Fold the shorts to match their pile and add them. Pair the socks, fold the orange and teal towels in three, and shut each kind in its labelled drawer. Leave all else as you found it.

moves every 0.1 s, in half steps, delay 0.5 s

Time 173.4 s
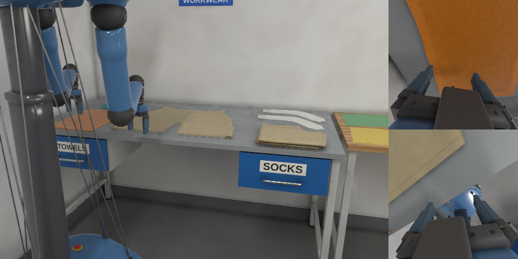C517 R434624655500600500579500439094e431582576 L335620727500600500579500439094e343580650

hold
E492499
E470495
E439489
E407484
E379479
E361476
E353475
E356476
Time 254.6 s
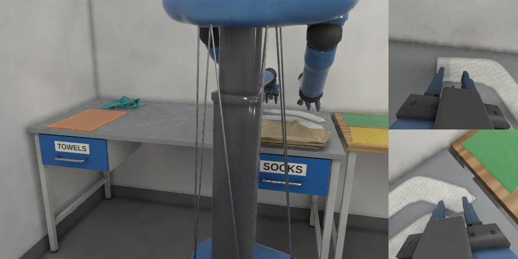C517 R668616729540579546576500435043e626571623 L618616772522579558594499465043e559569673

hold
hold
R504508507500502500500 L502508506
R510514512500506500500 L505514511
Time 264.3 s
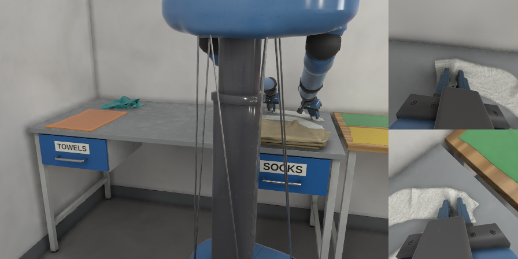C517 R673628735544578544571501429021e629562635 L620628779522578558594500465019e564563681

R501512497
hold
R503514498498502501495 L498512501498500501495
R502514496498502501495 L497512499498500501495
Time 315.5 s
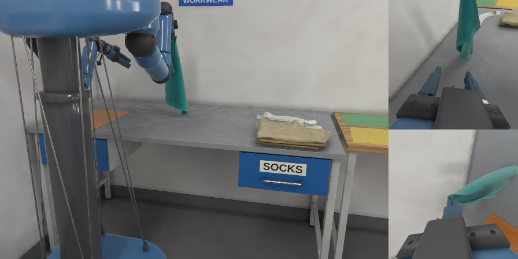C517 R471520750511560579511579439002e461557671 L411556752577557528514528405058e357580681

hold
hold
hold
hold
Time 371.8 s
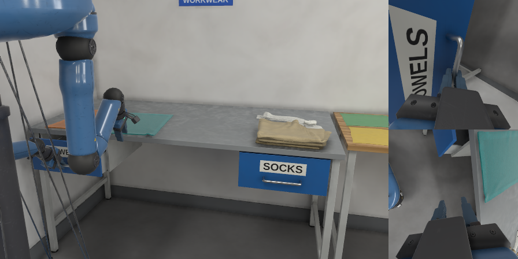C517 R422619621499586551522450584038e410607521 L337671656518570569482571432011e303606543

L483502445
L483502445
L483502445
L482502443
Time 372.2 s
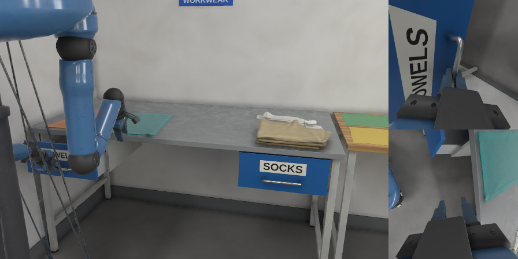C517 R422619620499586551522450584038e410607521 L334671646518570569482571432011e300604533

L484502448
L487502460499500502500
L489502474
L492502486
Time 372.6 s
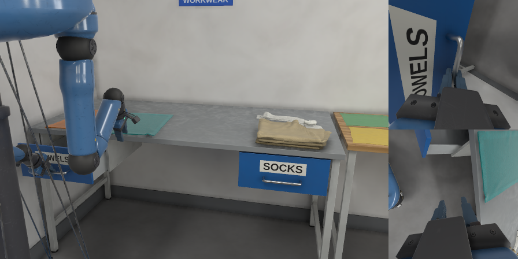C517 R422619620499586551522450584038e410607521 L331671636518570569482571432011e297601524

hold
hold
L493502489
L492502486
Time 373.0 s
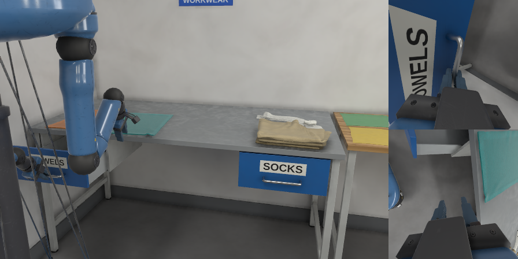C517 R422619620499586551522450584038e410607521 L329671627518570569482571432011e293598517

L491502482
L490502480
L492502479
L492502479
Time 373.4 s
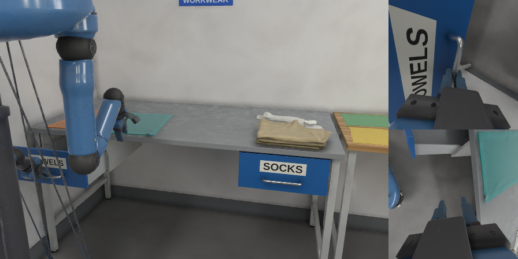C517 R422619620499586551522450584038e410607521 L329671626518570569482571432011e293597517

L490502480
L490502480
L492502479
L492502479
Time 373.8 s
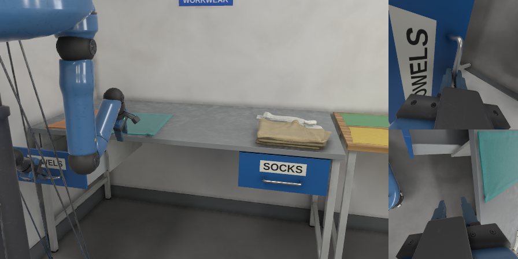C517 R422619620499586551522450584038e410607521 L328671624518570569482571432011e292597516

L492502479
L492502479
L492502479
L492502479
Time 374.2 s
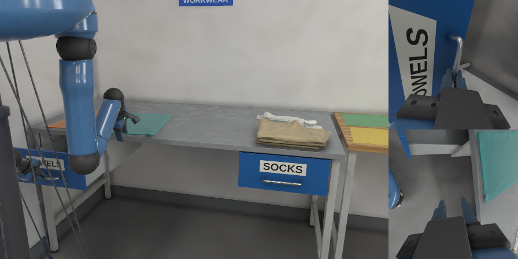C517 R422619620499586551522450584038e410607521 L328670622518570569482571432011e291595514

L492502479
L492502479
L492502479
L492500479
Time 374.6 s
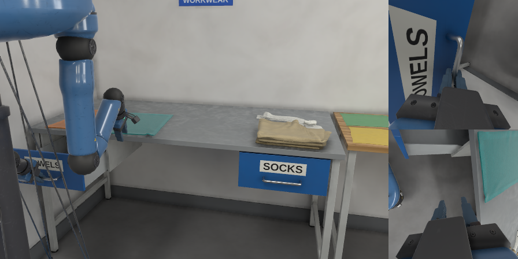C517 R422619620499586551522450584038e410607521 L327670619518570569482571432011e290594512

L492500479
L492500479
L492500479
L492500479
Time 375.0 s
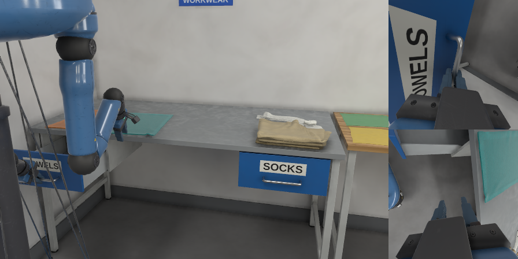C517 R422619620499586551522450584038e410607521 L326670617518570569482571432011e288593511

L492500479
L492500479
L493500481
L493500481
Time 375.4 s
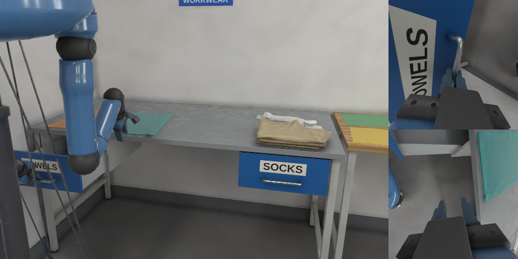C517 R422619620499586551522450584038e410607521 L326670615518570569482571432011e287592509

L492500479
L492500477
L492500479
L492500479
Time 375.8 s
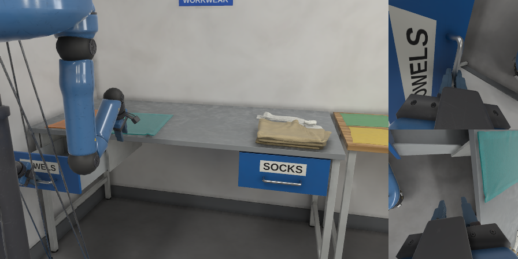C517 R422619620499586551522450584038e410607521 L325670612518570569482571432011e285591508

L492500479
L492500479
L492500479
L492500479
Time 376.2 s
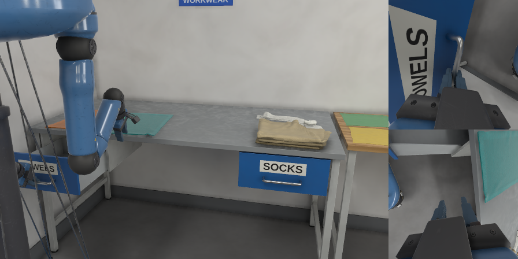C517 R422619620499586551522450584038e410607521 L324670610518570569482571432011e283589507

L492500479
L492500479
L493500483
L494500487
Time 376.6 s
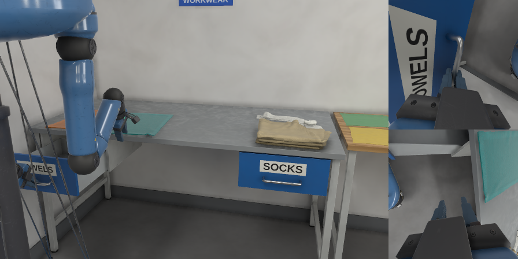C517 R422619620499586551522450584038e410607521 L324670607518570569482571432011e280588507

hold
hold
hold
hold
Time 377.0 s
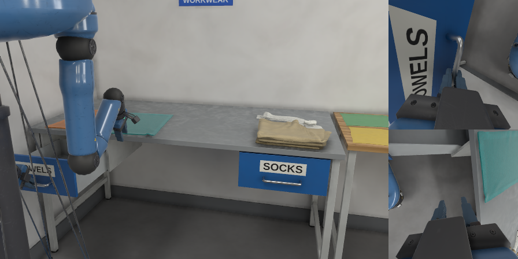C517 R422619620499586551522450584038e410607521 L323670605518570569482571432011e276587507

L500498500500500500500
hold
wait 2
L499500498500500500508
hold
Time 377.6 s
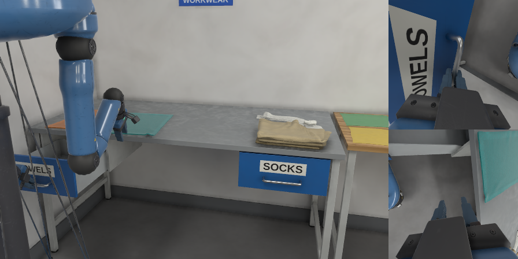C517 R422619620499586551522450584038e410607521 L323670604518570569482571432011e275587507

L500500500500500500516
hold
hold
hold
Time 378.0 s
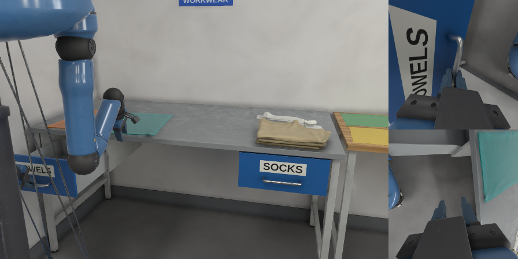C517 R422619620499586551522450584038e410607521 L323670604518570569483571432011e276587507

L499498498500500500508
L499498498
hold
hold
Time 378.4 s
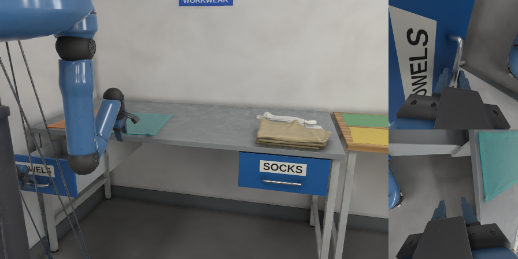C517 R422619620499586551522450584038e410607521 L323670604518570569483571432028e276587507

hold
hold
hold
hold
R499496504498500501504 L496492486498500501500
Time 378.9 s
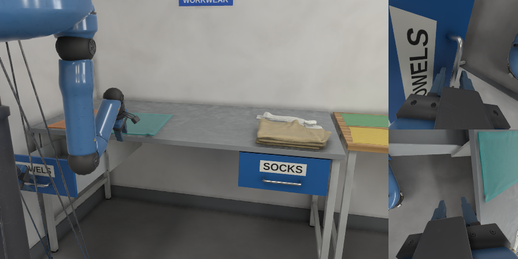C517 R422619620499586551522450584038e410607521 L323670604518570569482571432035e275587507

R496492509 L492484471497500503500e428480526
R495490512496502501505 L489478468499500502503e397476555
R492492517494502502500 L490468480496500501500e448478516
R488494524494500502500 L496454493488500503500e522482453
R488494526492500502500 L499446496485498504504e560488430
R487496528493500504500 L500442500483500505500
R484496533495498503500 L502438506481502505500
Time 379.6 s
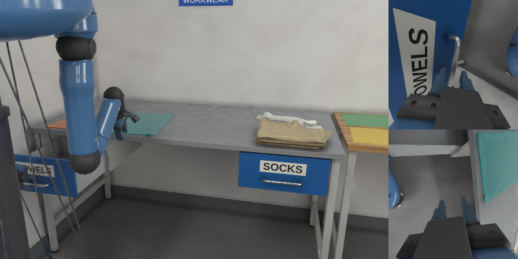C517 R422618621499586551522451584038e410607523 L322669601517571568482570431035e268584509

R479498537494498502500 L501434510477502506500
R475498544492500502500 L500428515473502507500
R472498549491500505500 L501426518471502508504
R474498549491500505500 L501436520469500508500
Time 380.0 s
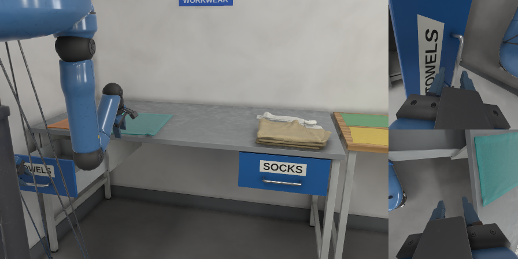C517 R419617626498589546524455586043e412607532 L321659598515577562481564426039e267580504

R477498546491500505500 L503448526473500507500
R477500544493498504500 L504460538482500503500
R478502541494500502500 L507470550491500498500
R481502538494500502500 L513474565495502497500
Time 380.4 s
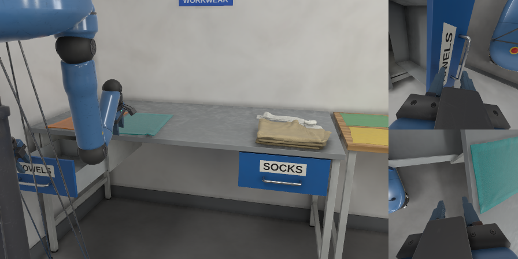C517 R415616633496590543524459588043e412606543 L321647599512586550478552417039e284583498

R481502536495500503500 L517476578496502499500
R483504536495500503500 L518478590496500499500
R483506536494500502500 L520480598497500497500
R483506536492500502500 L524482603497500497500
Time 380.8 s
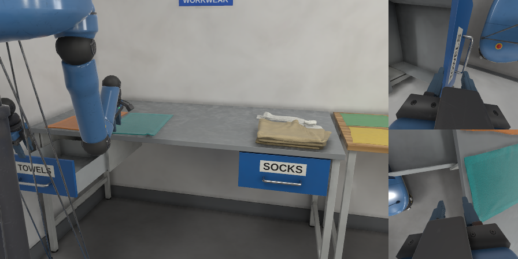C517 R409616645493593535525467591043e412603556 L321632606509595531475532409043e295596513

R485506535493500504500 L523486601498500499500
R485506535495498503500 L523490600498502499500
R486504533495498503500 L524494595495502497500
R487504530492500502500 L522498589491500498500
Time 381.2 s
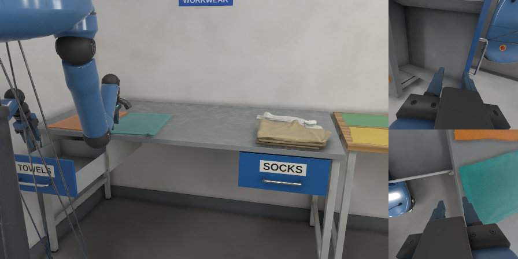C517 R405617653491595531525472593043e411599565 L325627623510596527475529408043e303605536

R487506530490502503500 L519500584488500501500
R488506532488500503500 L519498584486500502500
R488506532488500503500 L521498584484500502500
R489508530488500503500 L522500581484500502500
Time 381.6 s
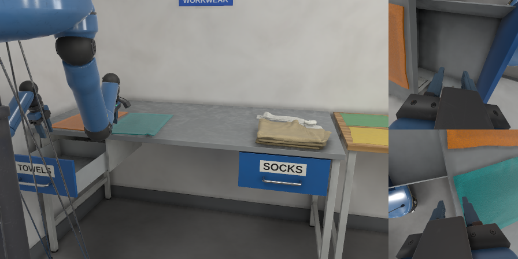C517 R402618660490596526526477594043e410595573 L329624643512596525475527407043e309607563

R491508527488500503500 L522500581486502502500
R491506527488500503500 L521498584486502502500
R491506527488502503500 L519498578486500502500
R493506521493502504500 L514500560490500503500
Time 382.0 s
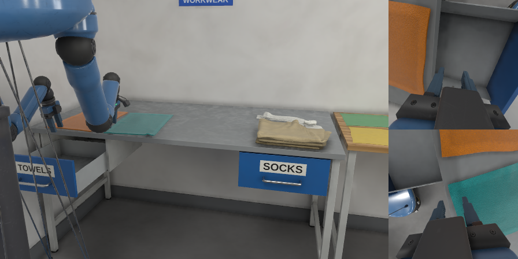C517 R398620668487598518526486596043e409589582 L335624665512598515474518405043e313602586

R497502511497500503500 L510500537494500502500
L504500515
R500498500 L501498502500500500500
hold
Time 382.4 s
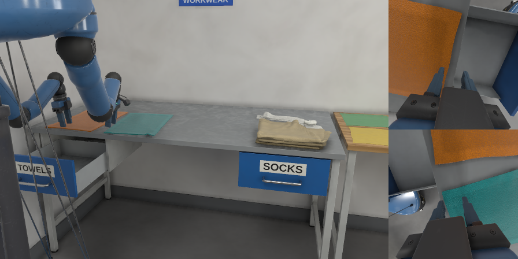C517 R396622675485598509526495596043e408580592 L339624684511599503473505404043e318590608

hold
hold
hold
B502502500
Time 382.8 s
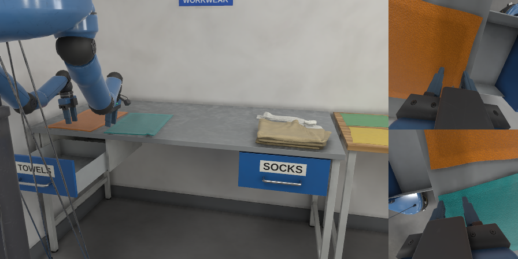C517 R395623678483598505527500596043e408576596 L342624693510599496473499404043e320581618

B507508500
B514515501
B520521501
R495504505498500499500 B525525501
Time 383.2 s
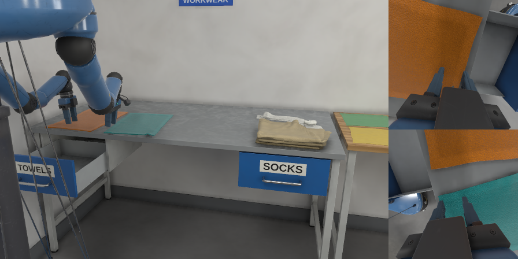C517 R395623678483598505527500596043e408576596 L342624693509599497473499404043e320581618

B527528501
B527529501
B525527501
B523524501
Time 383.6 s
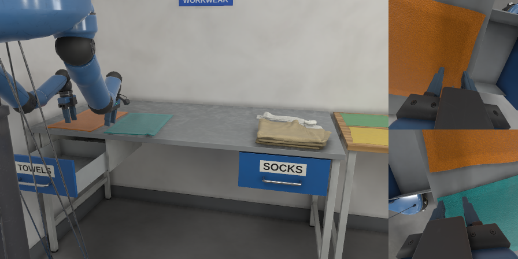C517 R393622681483598506527499596043e406576600 L340623696509600497473500404043e318581622

B519520501
B513514501
B507507501
hold
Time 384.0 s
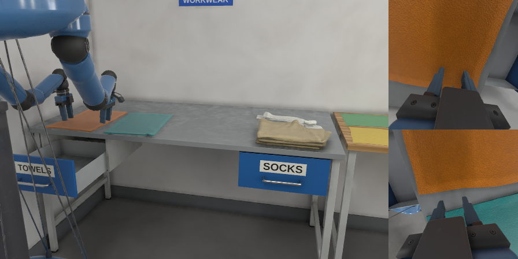C517 R383623697483599504526500596043e397575615 L330624711510599497474499404043e309581636

hold
hold
hold
hold
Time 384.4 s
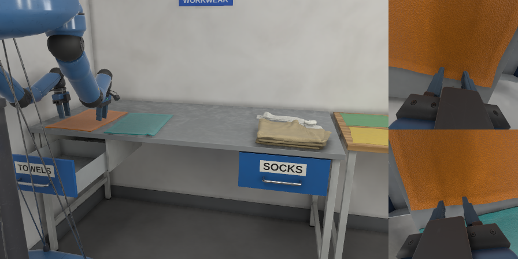C517 R376623708484599504526500597043e390575625 L323624722510599496474499403043e302581647

R499506502 L498506501
R501512502 L499510496
R500518500 L498516492
R501520502 L498520492
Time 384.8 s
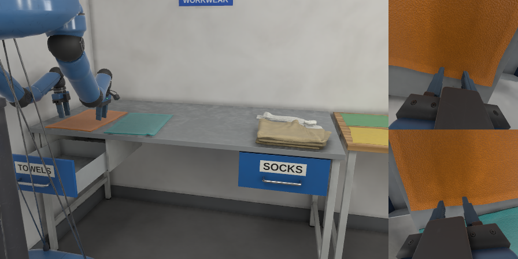C517 R376623707483598505526500597043e390575626 L323623722509600497474499403043e301581647

R499518502 L497518495
R499512502 L497512497
L499506498501500498500
R500502500
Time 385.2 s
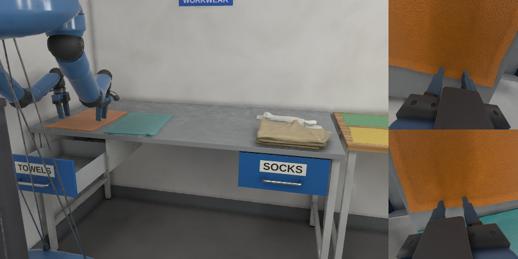C517 R376624708483599504526500597043e390575626 L322625722510599497474499403043e301581647

L500498500
hold
R500498500
hold
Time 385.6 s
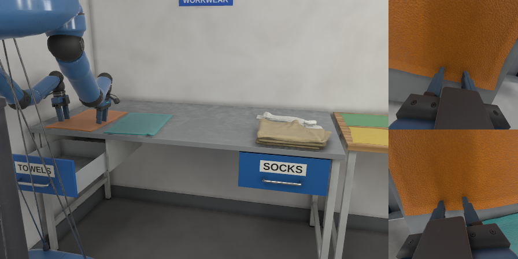C517 R376628709483599504526500597043e390575626 L322629721510599497474499403043e301583645

R499498498
R501496498 L501498498
hold
hold
hold
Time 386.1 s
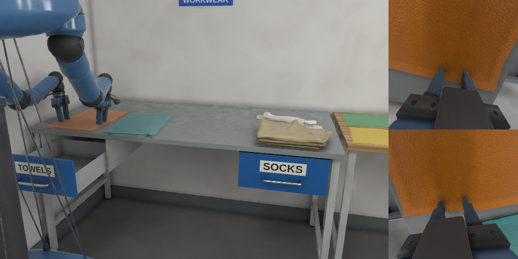C517 R376629709483599504526500597043e390575626 L322629721511599497474500403043e300583645

R500502500 L500502500
R498504499 L500506500
R498506499 L499508498
R498506501 L499508498
R500506500 L499508498
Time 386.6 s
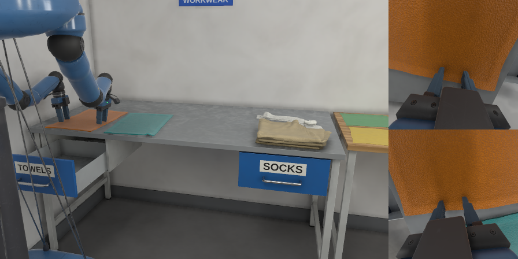C517 R376628708483599504526500597043e390575626 L322629720511599497474500403043e301583645

R498508501
R498510501500500500495 L500508500498500501494
R498510501
hold
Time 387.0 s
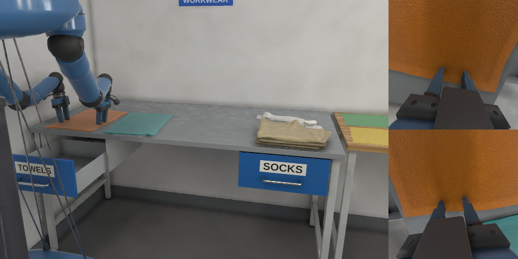C517 R376629708483599504526500597043e390575626 L322630721511599498474500403043e301583644

hold
hold
hold
R500508500
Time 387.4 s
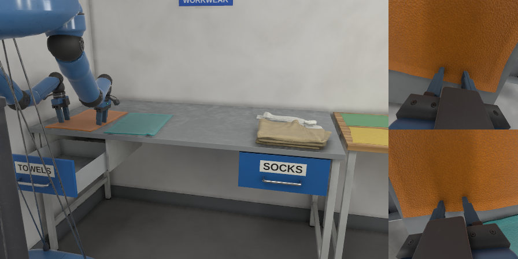C517 R376630708484599505526500597043e389575626 L322630721510599498474500403043e301583645

hold
hold
R498510501
hold
hold
L500510500
hold
L500508500
R500508500
hold
R498510501
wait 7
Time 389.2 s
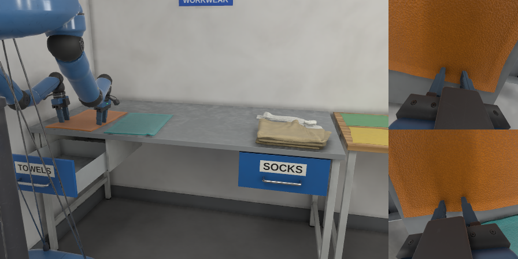C517 R376630708484599505526500597039e389575626 L322630720510599497474500403038e301583645

hold
hold
hold
hold
hold
R498512501
L500510500
R500510500
hold
hold
L500508500
hold
R498512501
hold
R498510501 L500510500
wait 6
L500508500
hold
hold
hold
R500510500498500501494 L500510500500500500495
hold
L500510500498500501495
hold
L500508500
hold
hold
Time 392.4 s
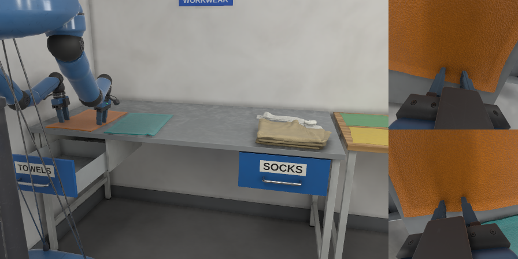C517 R376630708484599504526500597038e389575626 L322630720510599498474501403035e301583645

hold
hold
R500508500
L500510500
hold
R498510501
L500508500
hold
R500508500
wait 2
R500510500
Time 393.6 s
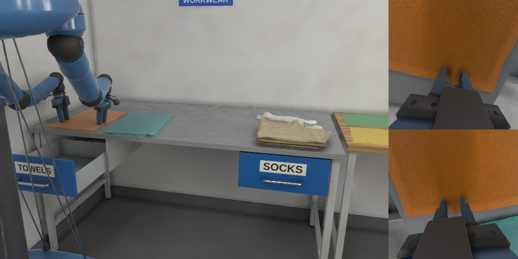C517 R376630709484599504526500597033e389575627 L322630721510599497474500403033e301583645

hold
hold
hold
L500510500
hold
hold
L500508500
hold
hold
R500508500
hold
L500510500
R500510500
hold
L500508500
hold
hold
L502510499
hold
hold
hold
L500508500
hold
L500510500
hold
R500508500
hold
R500510500
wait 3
R500510500500500500494 L500508500499500498494
hold
L500510500498500501494
hold
hold
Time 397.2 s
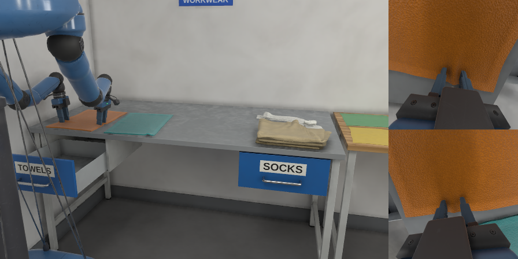C517 R376630709484599504526500597033e389575627 L322630721510599497474500403033e301583645

hold
R500510500498500501494 L499510498499500498494
hold
L500510500
